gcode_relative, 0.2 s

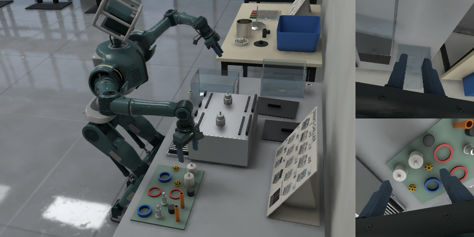R 499 -486 180, 2 2 -100, -41 -91 -3, 81. L 480 341 246, 49 13 -86, -2 99 13, 26. Base. Camera 852 -1670 1158, -26 80 -55, 96 27 -7

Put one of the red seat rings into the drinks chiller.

T1 G91 G1 X2.8 Y-12.5 Z-8.3 A-1.6 B-2.1 C-17.0 S78.0
